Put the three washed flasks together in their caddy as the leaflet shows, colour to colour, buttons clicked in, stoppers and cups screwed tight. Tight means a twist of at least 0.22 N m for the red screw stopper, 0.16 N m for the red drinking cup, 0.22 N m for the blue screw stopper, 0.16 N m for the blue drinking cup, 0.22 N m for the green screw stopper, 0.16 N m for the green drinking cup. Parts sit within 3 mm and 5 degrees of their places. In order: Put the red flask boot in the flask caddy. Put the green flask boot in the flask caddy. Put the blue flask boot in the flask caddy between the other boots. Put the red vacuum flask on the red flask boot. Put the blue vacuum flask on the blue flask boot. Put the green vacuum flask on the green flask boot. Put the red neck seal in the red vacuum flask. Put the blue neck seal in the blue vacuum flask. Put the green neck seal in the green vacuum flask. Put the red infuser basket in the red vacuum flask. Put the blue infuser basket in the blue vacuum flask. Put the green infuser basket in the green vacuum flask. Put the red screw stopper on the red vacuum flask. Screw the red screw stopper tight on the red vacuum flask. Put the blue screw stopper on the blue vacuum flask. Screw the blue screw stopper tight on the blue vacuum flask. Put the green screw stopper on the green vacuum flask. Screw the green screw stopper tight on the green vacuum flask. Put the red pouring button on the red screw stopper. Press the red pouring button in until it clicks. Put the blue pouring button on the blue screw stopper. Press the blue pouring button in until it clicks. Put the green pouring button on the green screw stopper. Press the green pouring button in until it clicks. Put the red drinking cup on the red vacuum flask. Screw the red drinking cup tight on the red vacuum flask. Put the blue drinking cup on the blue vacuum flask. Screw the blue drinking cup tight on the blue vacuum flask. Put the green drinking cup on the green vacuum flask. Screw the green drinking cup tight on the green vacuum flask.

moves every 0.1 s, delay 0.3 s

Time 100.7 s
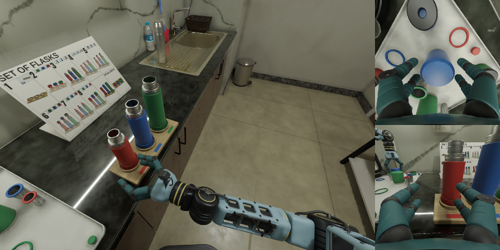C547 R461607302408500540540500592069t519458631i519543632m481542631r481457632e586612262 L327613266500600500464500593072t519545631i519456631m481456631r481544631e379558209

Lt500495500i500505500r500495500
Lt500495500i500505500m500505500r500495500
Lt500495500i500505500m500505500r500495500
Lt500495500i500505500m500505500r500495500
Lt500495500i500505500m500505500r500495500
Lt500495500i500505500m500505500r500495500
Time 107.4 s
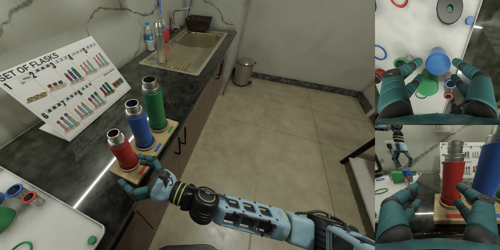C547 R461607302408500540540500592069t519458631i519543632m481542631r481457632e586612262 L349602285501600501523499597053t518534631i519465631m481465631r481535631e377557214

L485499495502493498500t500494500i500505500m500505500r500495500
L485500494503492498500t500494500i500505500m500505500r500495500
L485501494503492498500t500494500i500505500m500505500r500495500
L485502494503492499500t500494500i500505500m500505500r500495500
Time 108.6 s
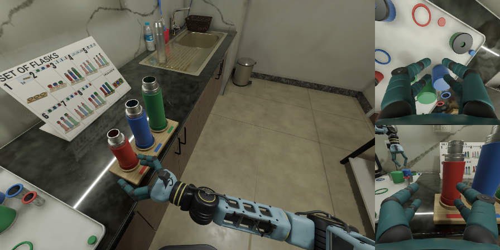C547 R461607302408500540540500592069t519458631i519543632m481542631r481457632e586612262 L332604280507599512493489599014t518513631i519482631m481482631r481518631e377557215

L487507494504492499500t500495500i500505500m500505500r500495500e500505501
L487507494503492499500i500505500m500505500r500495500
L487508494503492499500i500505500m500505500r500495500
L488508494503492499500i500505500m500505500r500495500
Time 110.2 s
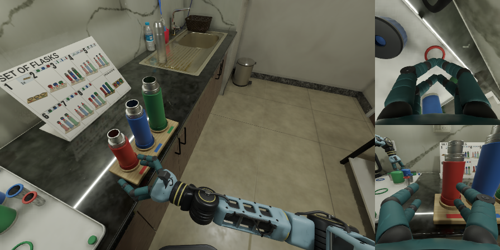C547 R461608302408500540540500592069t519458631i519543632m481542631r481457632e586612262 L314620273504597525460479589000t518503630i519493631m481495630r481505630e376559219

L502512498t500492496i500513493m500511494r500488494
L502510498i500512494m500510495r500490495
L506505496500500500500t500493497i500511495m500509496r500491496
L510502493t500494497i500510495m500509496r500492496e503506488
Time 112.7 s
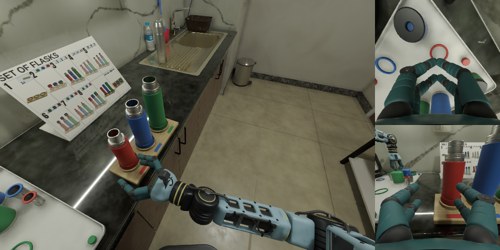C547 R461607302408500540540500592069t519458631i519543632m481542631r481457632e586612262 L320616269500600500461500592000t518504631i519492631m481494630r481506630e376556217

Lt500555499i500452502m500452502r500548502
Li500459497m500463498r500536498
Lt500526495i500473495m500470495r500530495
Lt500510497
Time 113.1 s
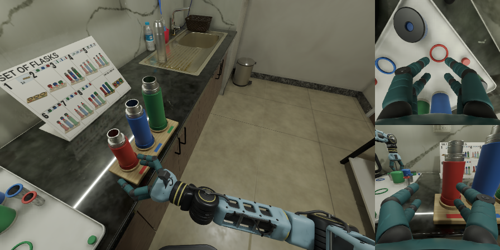C547 R461607302408500540540500592069t519458631i519543632m481542631r481457632e586612262 L320616269500600500461500592078t518549636i519454636m481457636r481543636e376556217

Lm500490497
L501499499500499500500t500495499i500503498m500502498r500498498
L500498498500496500500t500489500i500511499m500511499r500489499
L499498497500490500500t500489499r500489499
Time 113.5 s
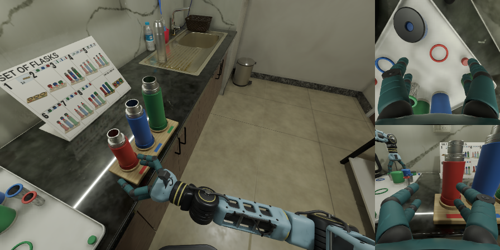C547 R461607302408500540540500592069t519458631i519543632m481542631r481457632e586612262 L320616269500600500461500592111t518565631i519435632m481435632r481565632e376556217

L498498495500481500500t500489500i500511500m500511500r500490500
L496499494500473501500t500489500i500511500m500511500r500489500e500504501
L495502493500467501500t500488495i500512497m500511498r500489498
L494506495500465500500t500488490i500511492m500511493r500489494
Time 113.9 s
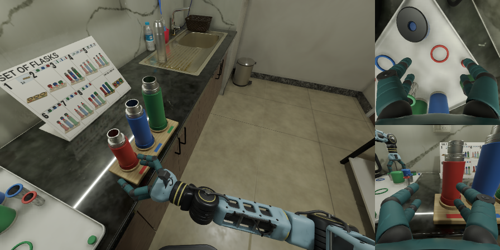C547 R461607302408500540540500592069t519458631i519543632m481542631r481457632e586612262 L319615268500600500447500585088t518552631i519447631m481447631r481553631e376555217

L494513497500465500500t500484483i500514486m500512487r500488487
L494518500500467500500t500486485i500516484m500516483r500484483
L496520501500477501500t500489488i500513486m500514485r500486485
L498518501500487501500t500496496i500509490m500510489r500489489
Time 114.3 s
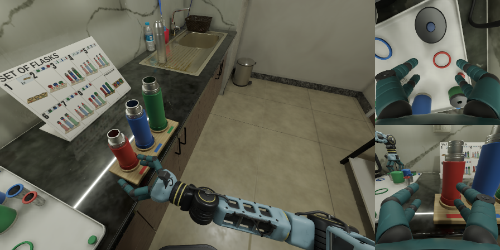C547 R461608302408500540540500592069t519458631i519543632m481542631r481457632e586612262 L317619267501600500416501554055t519534619i519462623m481461624r481539624e376557218

L500512501t500498497i500503495m500504495r500496495
Lt500499498i500502497m500502497r500498497
Lt500499500i500501500m500501500r500499500
Lt500497499i500505498m500505498r500496498
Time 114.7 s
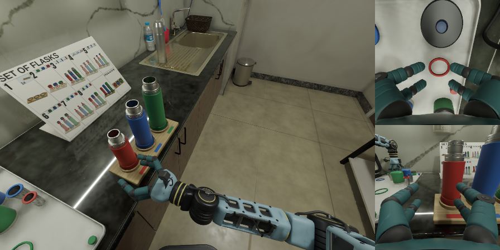C547 R461608302408500540540500592069t519458631i519543632m481542631r481457632e586612262 L316625267500600499408500540037t519527612i519473611m481473611r481527612e375556221

Lt500499500i500501499m500501499r500499499
Lt500500499m500500499
hold
Lt500501500i500499500
hold
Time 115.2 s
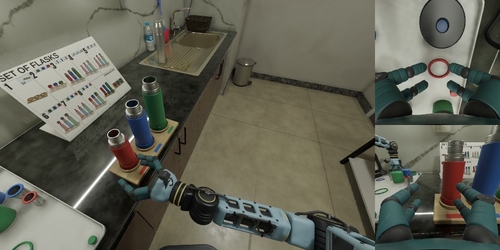C547 R461608302408500540540500592069t519458631i519543632m481542631r481457632e586612262 L316625267500600500408500540034t519526610i519475610m481475610r481525610e375557221

hold
L500505499501500500500
L498511500
L499513500
L499511499
L501506499
L501502499
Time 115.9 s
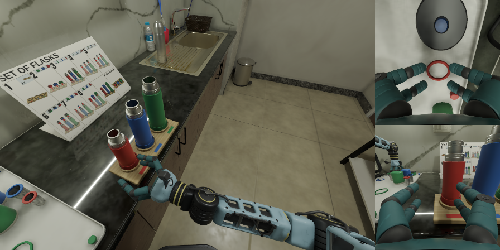C547 R461608302408500540540500592069t519458631i519543632m481542631r481457632e586612262 L315629268500600500408500540034t519526610i519475610m481474610r481525610e375557223

hold
Lr500501500
hold
Lt500496499i500504499m500504499r500496499
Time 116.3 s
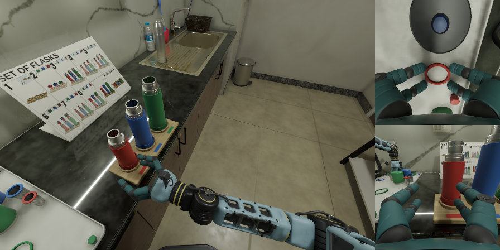C547 R461608302408500540540500592069t519458631i519543632m481542631r481457632e586612262 L315630268500600500408500540034t519525610i519475610m481475610r481525610e375557223

L501502499
Lt500496500i500505500m500505500
L501503499t500495500i500505500m500505500r500495500
L501503499t500495500m500505500r500495500
Lt500501500i500499500m500500501
Lt500500499i500501499m500501499r500499499
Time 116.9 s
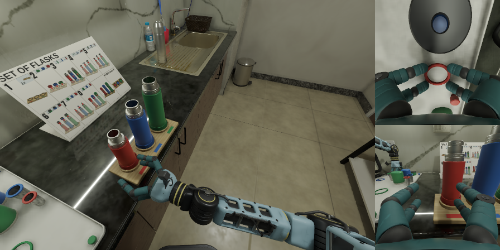C547 R461608302408500540540500592069t519458631i519543632m481542631r481457632e586612262 L315630268500600500408500540025t519521609i519479609m481479609r481521609e374557223

Lt500498499i500504498m500504498r500497498
Lt500497499
L501499499m500503499
L501495499
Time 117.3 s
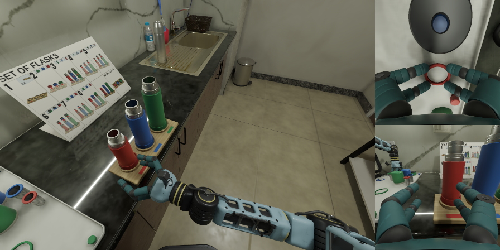C547 R461608302408500540540500592069t519458631i519543632m481542631r481457632e586612262 L314631268500600501408500540023t519520608i519480608m481480608r481520608e374557224

L501490499
L501487499
L502485499
L502486499
L501490499
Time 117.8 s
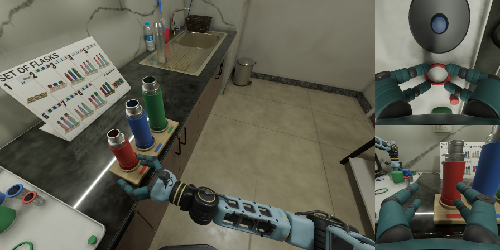C547 R461608302408500540540500592069t519458631i519543632m481542631r481457632e587612262 L315629268500600500408500540023t519520608i519480608m481480608r481520608e375556222

Le500503501
L501498499
hold
hold
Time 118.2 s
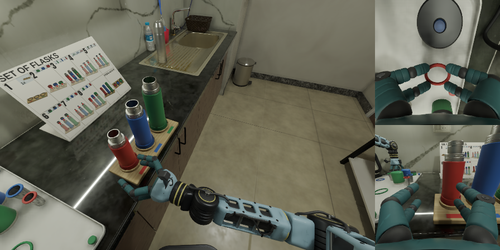C547 R461608302408500540540500592069t519458631i519543632m481542631r481457632e586612262 L315625268500600500408500540023t519520608i519480608m481480608r481520608e375556222

L504491500
L509482502
L519472507
L528466511
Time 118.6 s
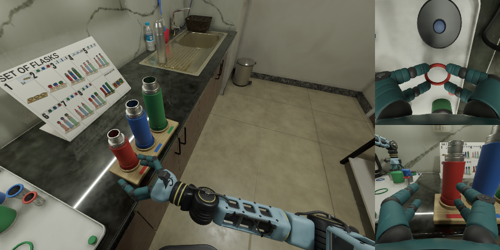C547 R461608302408500540540500592069t519458631i519543632m481542631r481457632e586612262 L315624268500600500408500540023t519520608i519480608m481480608r481520608e375557221

L537462515
L542462517e503501488
L541469516
L535479513
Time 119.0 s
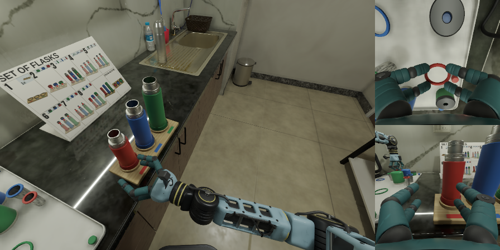C547 R461608302408500540540500592069t519458631i519543632m481542631r481457632e586612262 L322615271499600501408499540023t519520608i519480608m481480608r481520608e377556215

L524492509
L515502505
hold
hold
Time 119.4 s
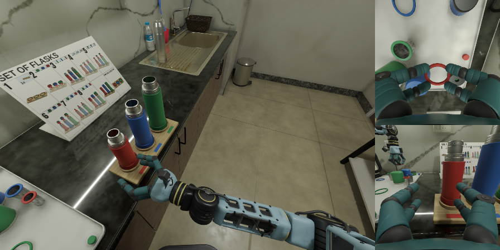C547 R461607302408500540540500592069t519458631i519543632m481542631r481457632e586612262 L335604276499600501408499540023t519520608i519480608m481480608r481520608e377556212

L502500499500500499500
hold
hold
B500499500
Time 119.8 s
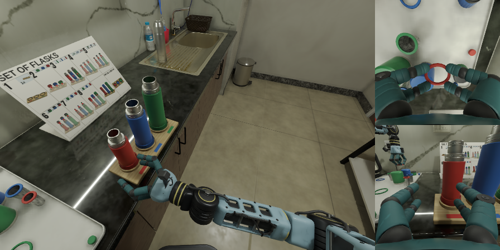C547 R461607302408500540540500592069t519458631i519543632m481542631r481457632e586612262 L337605277500600500408500540023t519520608i519480608m481480608r481520608e378556212

B501490500
B502475500
B504462500
B504456500
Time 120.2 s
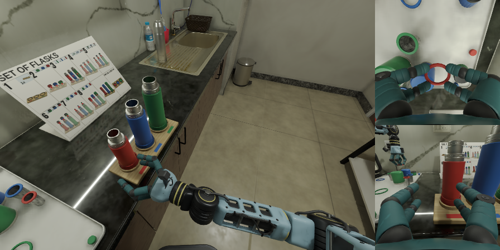C547 R462607302408500540540500592069t519458631i519543632m481542631r481457632e588612262 L338606278501600500408501540023t519520608i519480608m481480608r481520608e379556212

B504461500
B503474500
hold
hold
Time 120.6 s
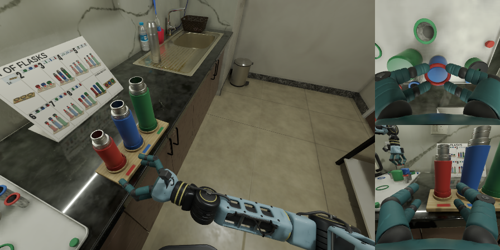C547 R462607302409499540540500591069t519458631i519543632m481542631r481457632e587611262 L338605277500600500408500540023t519520608i519480608m481480608r481520608e378556212

hold
hold
hold
hold
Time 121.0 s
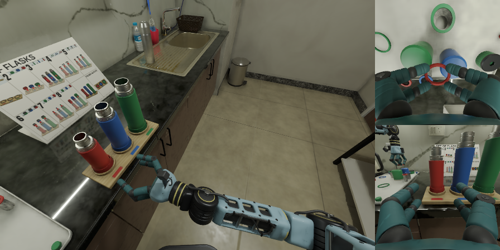C547 R461607302408500540540500592069t519458631i519543632m481542631r481457632e587612262 L338606277501600500408501540023t519520608i519480608m481480608r481520608e379556212

hold
hold
hold
hold
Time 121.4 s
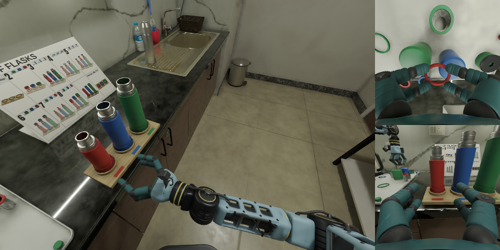C547 R461607302408500540540500592069t519458631i519543632m481542631r481457632e586612262 L337605277500600500408500540023t519520608i519480608m481480608r481520608e377556212

hold
L509493502
L518487506
L533482513
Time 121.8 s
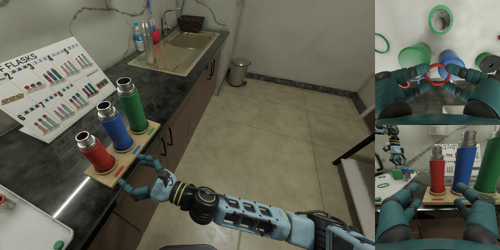C547 R461607302408500540540500592069t519458631i519543632m481542631r481457632e586612262 L338606277500600500408500540023t519520608i519480608m481480608r481520608e377556212

L548479519
L560477524e498500507
L566476527e496500513
L569476528500501499500e494498521
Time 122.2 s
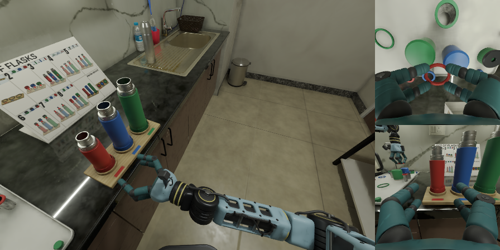C547 R461607302408500540540500592069t519458631i519543632m481542631r481457632e586612262 L348600282500600500408500540023t519520608i519480608m481480608r481520608e378556212

L570476529e493495527
L571477529e493494533
L571477529
L572478528500501499500
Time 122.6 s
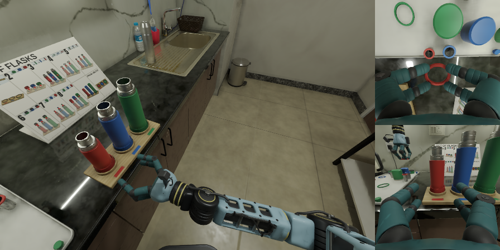C547 R461607302408500540540500592069t519458631i519543632m481542631r481457632e586612262 L368593291499600500408499540023t519520608i519480608m481480608r481520608e376555218

L572479528
L573480529
L572483529
L568488527e512485557
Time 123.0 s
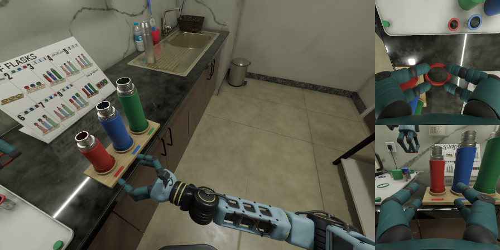C547 R461607302409500540540500591069t519458631i519543632m481542631r481457632e586612262 L393585301499600500409499541023t519520608i519480608m481480608r481520608e374551234

L561494523e515487551
L547501517e513490537
L531505511
L517505506
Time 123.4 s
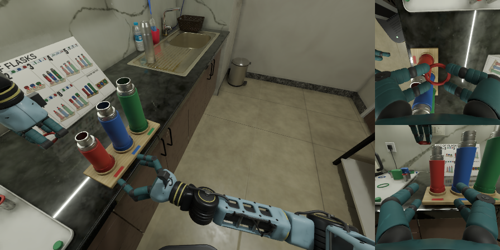C547 R461607301409500540540500591069t519458631i519543632m481542631r481457632e586612262 L420579313499600500409499541023t519520608i519480608m481480608r481520608e377546254

hold
hold
hold
hold
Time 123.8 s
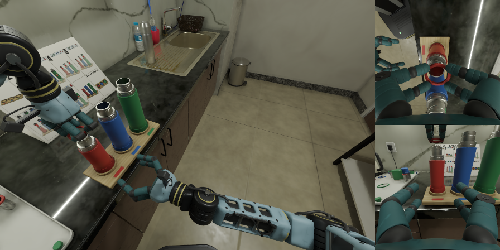C547 R461607301408500540540500592069t519458631i519543632m481542631r481457632e586612262 L428581316500600500409500541023t519520608i519480608m481480608r481520608e380545260

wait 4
L500503498
L500507497
L500512497
L501514498500501500500
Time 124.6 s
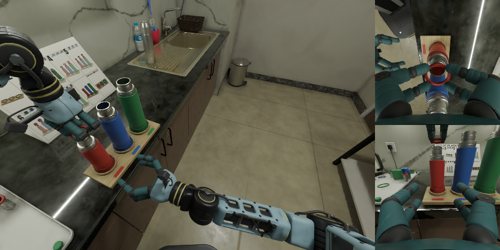C547 R461607301408500540540500592069t519458631i519543632m481542631r481457632e586612262 L428582316500600500409500541023t519520608i519480608m481480608r481520608e379545260

L501515499
L501515499i500504497r500498499
L501512499
L501508499
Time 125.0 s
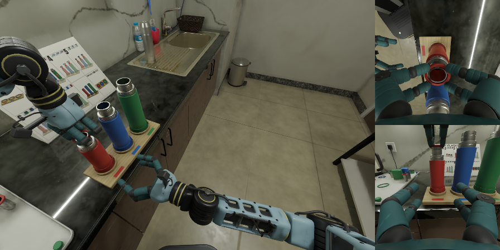C547 R461607301408500540540500592069t519458631i519543632m481542631r481457632e586612262 L428587316500600500409500542023t519520608i519480608m481480608r481520608e379547259

hold
hold
hold
Lt500498499i500503498m500502499
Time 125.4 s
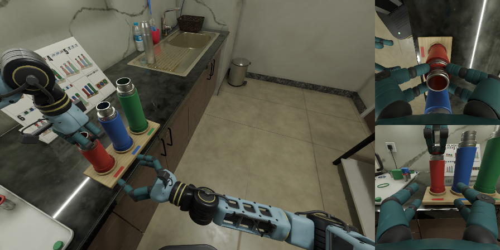C547 R461607301408500540540500592069t519458631i519543632m481542631r481457632e586612262 L428590316500600500409500542023t519520609i519480608m481481608r481520608e379548259

Lt500499500i500501500m500501500r500499500
Lt500501500i500499500m500499500r500501500
Lt500503500i500497500m500497500r500504500
Lt500505501i500495501m500495501r500505501
L501499499t500505501i500495501m500494501r500505501
hold
Li500498501m500498501r500502501
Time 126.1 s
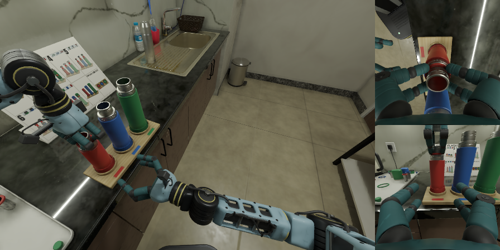C547 R461607301408500540540500592069t519458631i519543632m481542631r481457632e586612262 L428590316500600500409500542028t519523609i519478608m481478609r481522609e379548259

Lm500499501
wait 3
L501497499
L501490499
L501482499
L501477499
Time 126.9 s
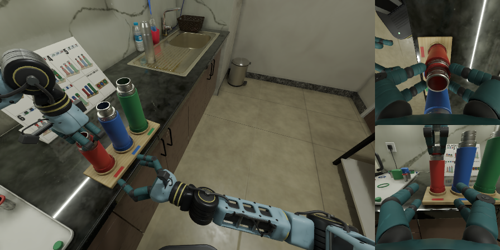C547 R461607301408500540540500592069t519458631i519543632m481542631r481457632e586612262 L428590316500600500409500542034t519525610i519474610m481474610r481526610e379548259

L501476499
L501483499
L501491499
hold
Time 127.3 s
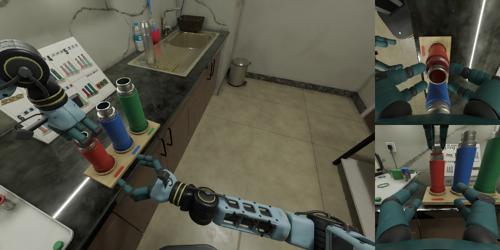C547 R461607301408500540540500592069t519458631i519543632m481542631r481457632e586612262 L428584316500600500409500542034t519525610i519474610m481474610r481526610e379546260

hold
hold
L495495494t500496499i500504499m500504499r500496499
L486492487500499500500
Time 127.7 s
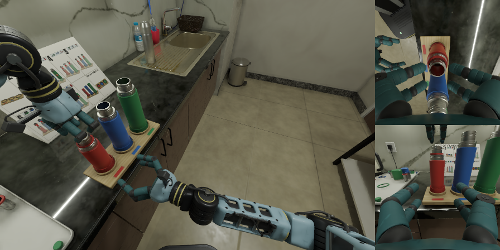C547 R461607301408500540540500592069t519458631i519543632m481542631r481457632e586612262 L428581316500600500409500542034t519525610i519474610m481474610r481526610e379546260

L472494476501496500500t500495499
L461499467500493500500t500495500i500505499m500506499r500494499
L452505460500490500500t500495501i500505500
L447511457499487500500t500495500i500505500m500505500r500495500
L446517456499485501500t500495500i500505500m500505500r500495500
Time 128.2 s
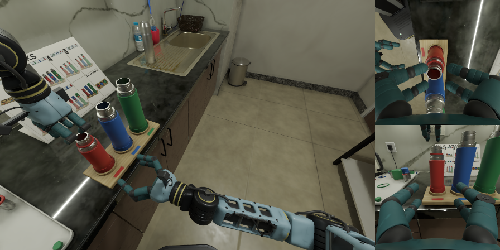C547 R461607301408500540540500592069t519458631i519543632m481542631r481457632e586612262 L419579309500600501408500538026t519520609i519478609m481478609r481522609e376547249

L446520456499483501500t500495500i500505500m500505500r500495500e504518434
L447522457499482501500t500495500i500505500m500505500r500495500e510517437
L447523457499481500500t500495500i500505500m500505500r500495500e514508438
L447522456499481501500t500495500i500505500m500505500r500495500e520496439
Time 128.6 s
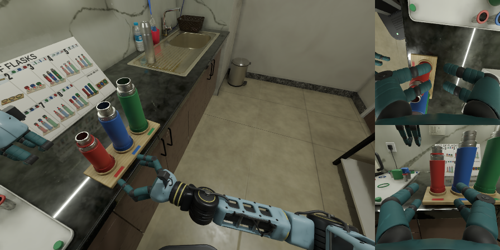C547 R461607302408500540540500592069t519458631i519543632m481542631r481457632e586612262 L402584296501600501403501524015t519515609i519483609m481483609r481516609e374553225

L446522455499481501500t500495500i500505500m500505500r500495500
L446521456500481501500t500495500i500505500m500505500r500495500
L446522456500481501500t500496500i500505500m500505500r500495500
L446523456499481502500i500505500m500505500r500495500e520502469
